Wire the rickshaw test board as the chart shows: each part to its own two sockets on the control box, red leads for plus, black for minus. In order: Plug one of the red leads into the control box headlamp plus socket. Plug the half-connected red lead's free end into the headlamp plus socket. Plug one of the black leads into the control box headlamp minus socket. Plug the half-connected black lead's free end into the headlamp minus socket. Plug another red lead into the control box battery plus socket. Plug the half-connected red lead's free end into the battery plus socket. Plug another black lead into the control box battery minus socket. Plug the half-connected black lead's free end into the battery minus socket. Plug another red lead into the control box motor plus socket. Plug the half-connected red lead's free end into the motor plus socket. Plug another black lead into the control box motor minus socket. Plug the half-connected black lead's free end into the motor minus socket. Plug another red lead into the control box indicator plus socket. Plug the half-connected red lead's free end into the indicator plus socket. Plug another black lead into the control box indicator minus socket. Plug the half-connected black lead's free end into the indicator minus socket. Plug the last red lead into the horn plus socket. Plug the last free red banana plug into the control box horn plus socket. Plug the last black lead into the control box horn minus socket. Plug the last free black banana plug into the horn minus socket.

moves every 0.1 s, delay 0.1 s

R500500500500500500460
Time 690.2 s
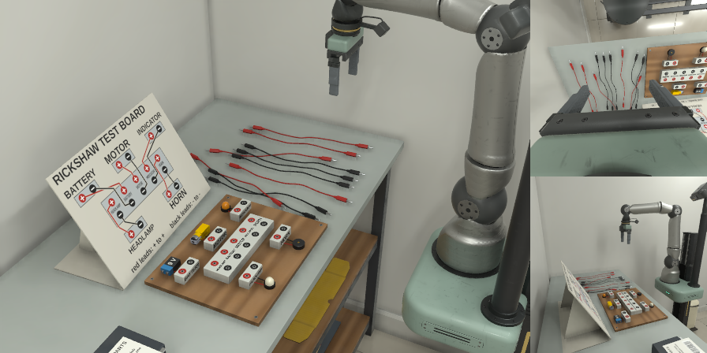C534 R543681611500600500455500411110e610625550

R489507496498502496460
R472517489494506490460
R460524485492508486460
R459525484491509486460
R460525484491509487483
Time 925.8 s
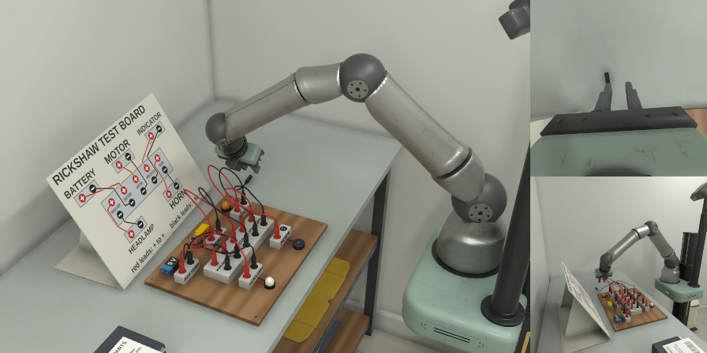C534 R486745619528577557590500456024e545655560

R492505519516493493500
R493508517514495494500
R495513513511496496500
R498512508507497497500
R499506502
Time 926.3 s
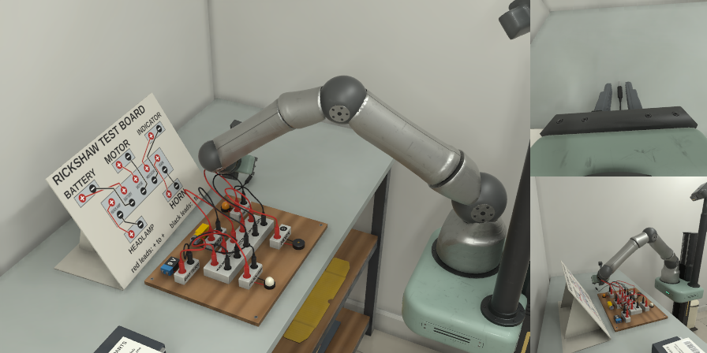C534 R483750627528559575594500465024e536664556

R500501500
hold
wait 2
R502510503499501501500
R503519505498501501500
R503520506497501501500
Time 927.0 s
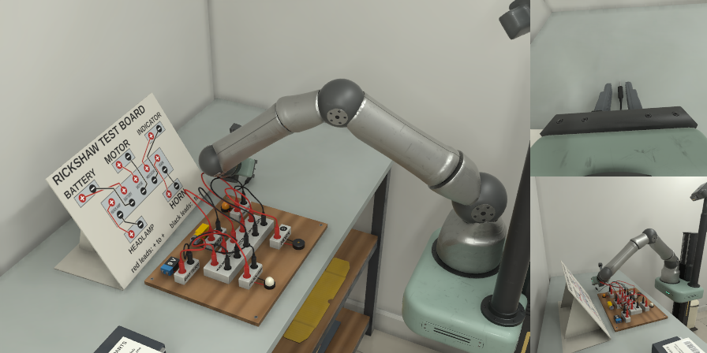C534 R483753628529560575593500464024e535666557

R502515504497501501500
R501511502
R500509501
R500505500
hold
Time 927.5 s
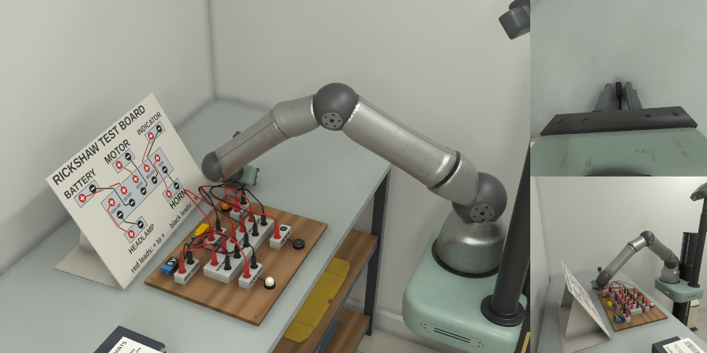C534 R484760629529562573593500463024e534669559

hold
R500499500500500500476
hold
R500500500
hold
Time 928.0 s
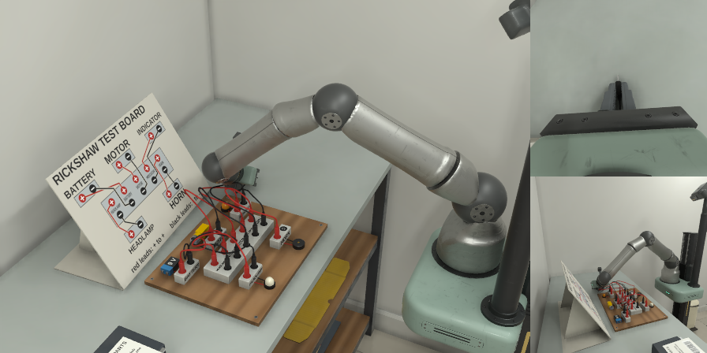C534 R484760629529562573593500463010e534669559

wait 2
R501483496498501501500
R501465491496501502500
R503455485494501503500
R503455481493502502500
R504454478493502503500
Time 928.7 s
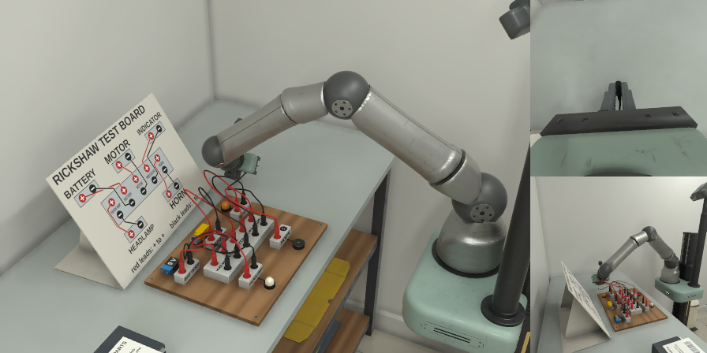C534 R485745624528568568593500462010e543657558

R504455476493502503500
R504455474492503503500
R504457472492503503500
R506461467491502504500
R507468460490502505500
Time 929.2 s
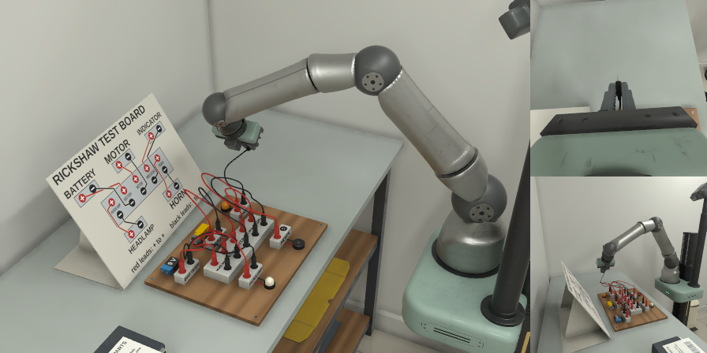C534 R488721610526579556591500458010e557643555

R508477456490503505500
R508484452490503504500
R509487450490503504500
R509488450490503505500
R509488451489503506500
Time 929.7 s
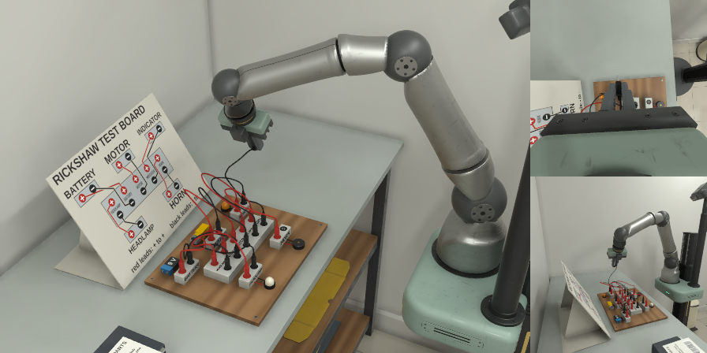C534 R492710584520590539589500454010e569635551

R509489452488503506500
R510495460487504507500
R511503469486504508500
R511512484485504509500
R511519496484504509500
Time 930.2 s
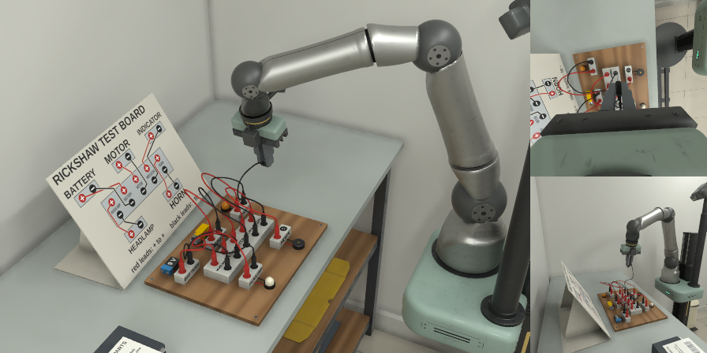C534 R498707562509598515585501448010e582630550

R511522503484504510500
R511522505485504511500
R511523506486504510500
R511524506486504510500
R510524505486504511500
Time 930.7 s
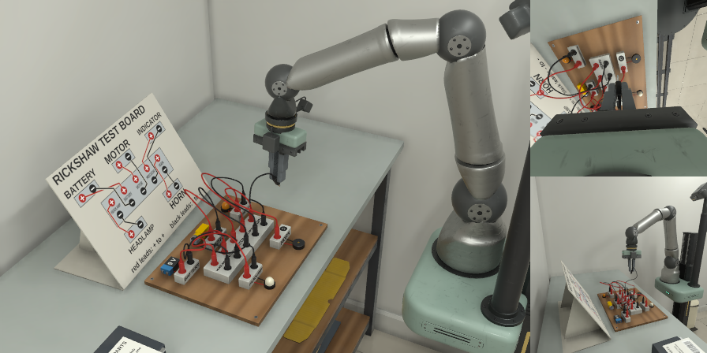C534 R504719564492599489581500442010e590628552

R510526504486504511500
R507530502485504511500
R503532500486504511500
R500530500489504510500
R499527499491503508500
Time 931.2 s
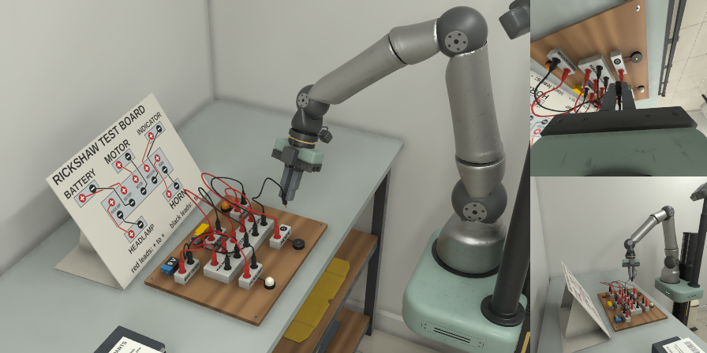C534 R508734566471589465577500436010e591628557

R499522498494502506500
R499517498497501503500
R499509498
hold
hold
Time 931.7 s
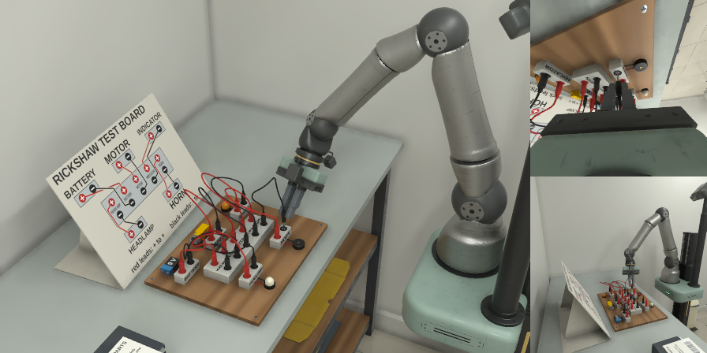C534 R507745565462582457574500433010e585630563

hold
hold
R500502500498500502500e496501500
R499505500497500503500
R499506500
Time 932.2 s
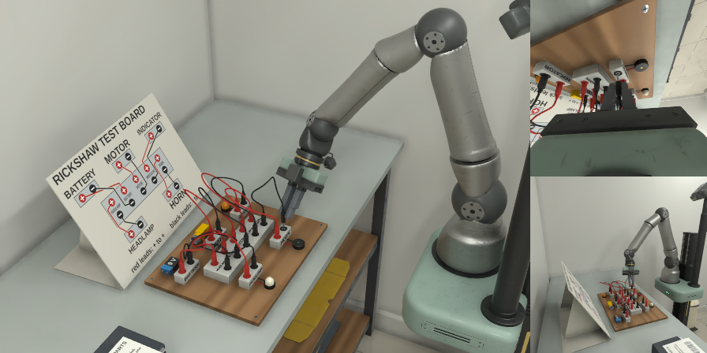C534 R507746565460580456574500433010e583631563

R500505500
R500505499
R500505500
hold
R499502500
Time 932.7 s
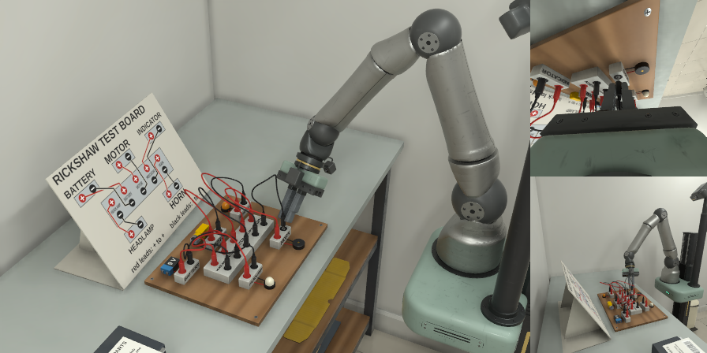C534 R507748565460580455574500433010e582631564

hold
hold
R500506500
R500511500
R500513500
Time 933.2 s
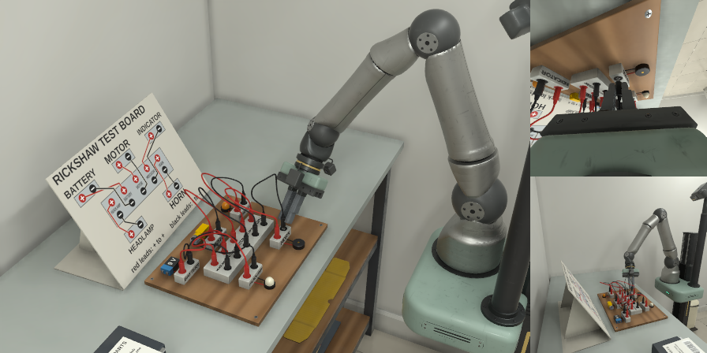C534 R507749565459579455574500433011e581632565

R500514500
R500511500
hold
hold
R500504500
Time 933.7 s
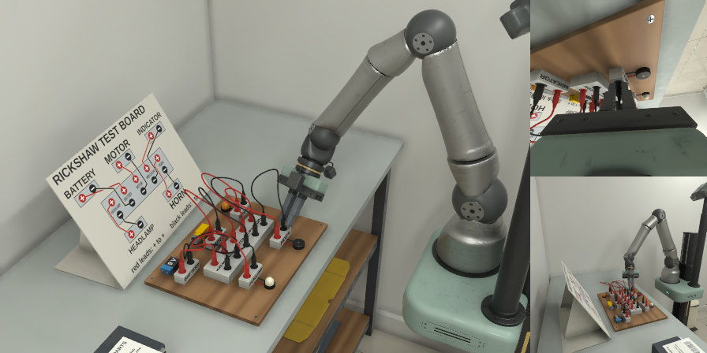C534 R507751565458578454574500433010e580633566

R500499500
R500498500
hold
hold
R500498500499500500514
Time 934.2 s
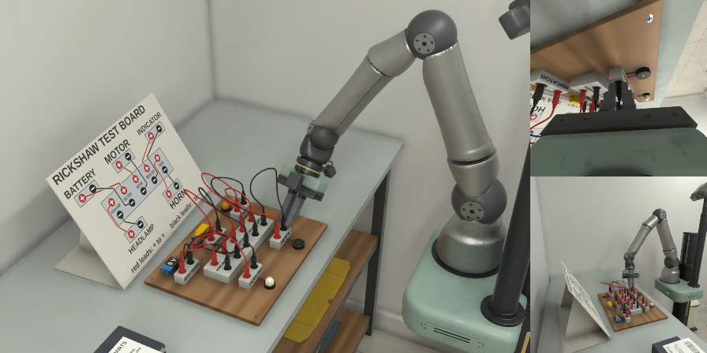C534 R507751565460580455574500433010e580632565

hold
hold
hold
R504494504
R510483511501500500500
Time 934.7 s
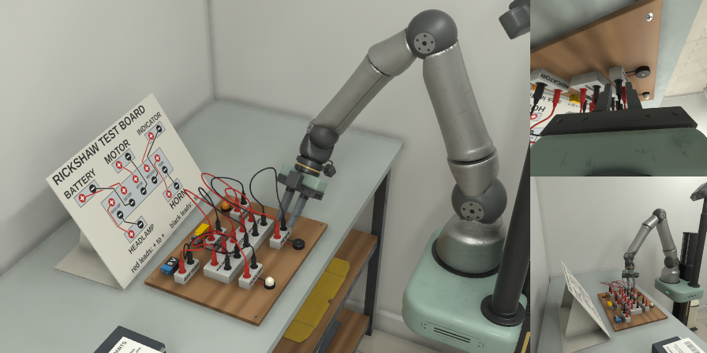C534 R508749565460580455574499433024e581632565

R514474518502500499500
R515471521503500497500
R515469524505500495500
R515466526508500493500
R515464527509500492500
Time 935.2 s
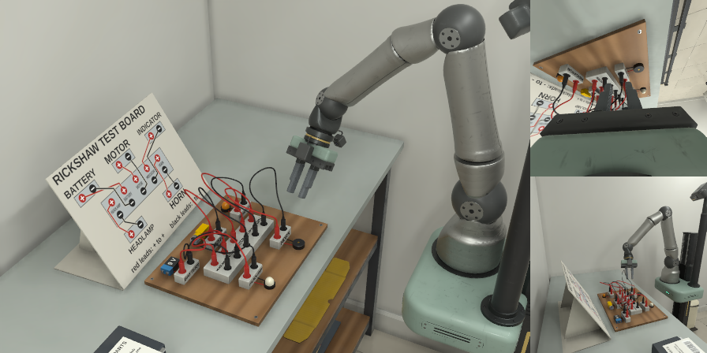C534 R516732578465586462574500433024e595627558

R515464528509500491500
R515464529509500491500
R515464529510500491500
R512473522508500493500
R505488510
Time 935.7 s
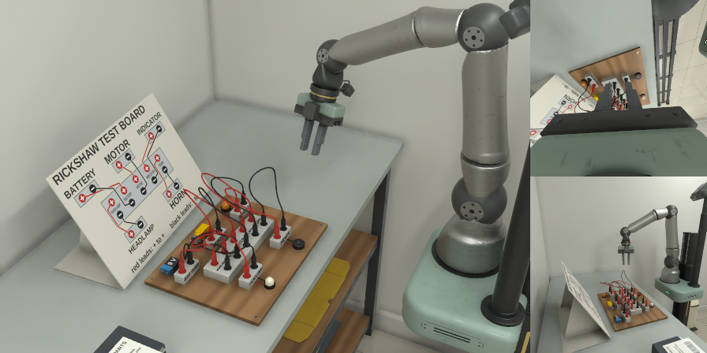C534 R524714592479595478574501433024e603625554

hold
hold
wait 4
R499500500
hold
hold
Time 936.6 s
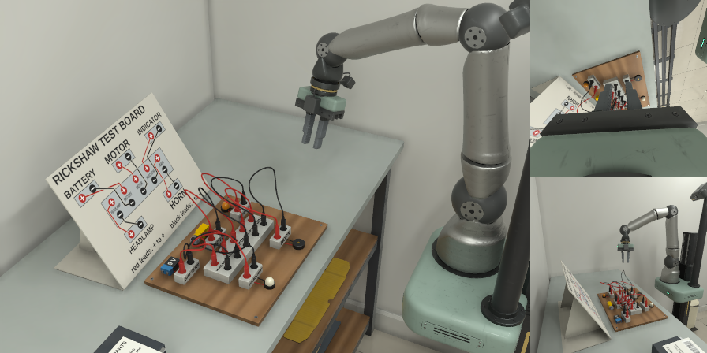C534 R523713593480595478574500433024e603625554

R500500499500500499500
hold
R500500500
hold
hold
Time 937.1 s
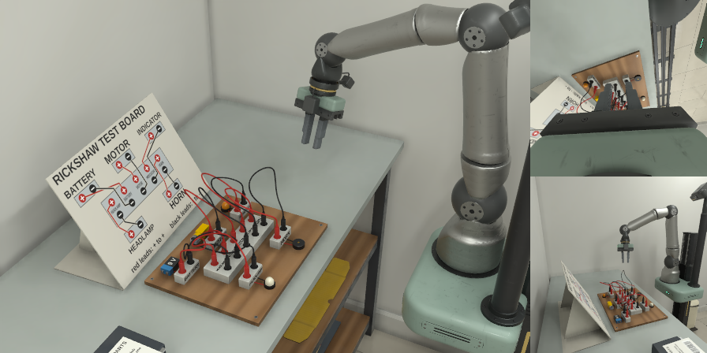C534 R523713593481596478574500433024e602625554

hold
hold
hold
hold
hold
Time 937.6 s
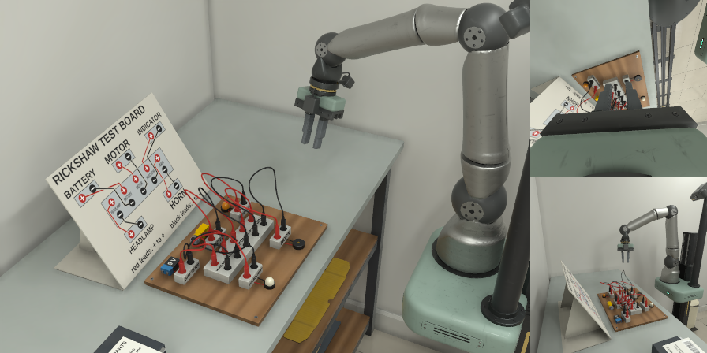C534 R523713593481596478574500433024e602625554

hold
hold
hold
hold
hold
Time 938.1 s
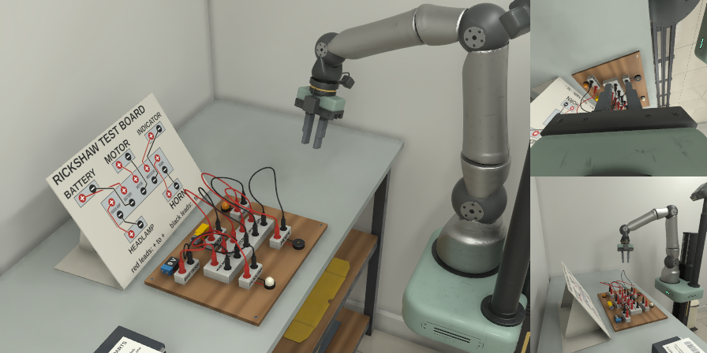C534 R523713593481596478574500433024e602625554

done
